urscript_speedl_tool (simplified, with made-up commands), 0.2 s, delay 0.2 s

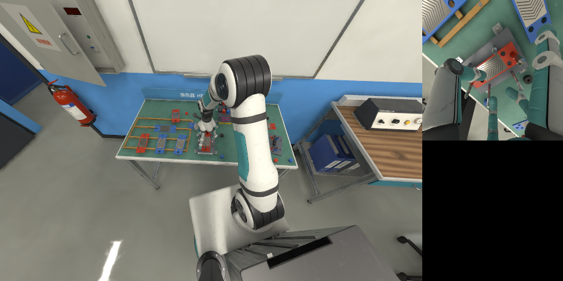R -25 730 560, 0 100 0, 100 0 -6, 52, tips 0 -32 138, 106 -35 135, 20 28 140, -20 29 141, -106 -35 135. Base. Camera 828, 0 82 58, 100 0 0

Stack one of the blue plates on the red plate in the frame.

speedl(in_tool([0.125, -0.042, -0.011, 0.02, 0.06, -1.15]), a=5)
rq_move(156)
set_thumb([0.000, 0.000, 0.000])
set_index([0.000, 0.000, 0.000])
set_middle([0.000, 0.000, 0.000])
set_ring([0.000, 0.000, 0.000])
set_little([0.000, 0.000, 0.000])
set_base([0.000, 0.000, 0.00])
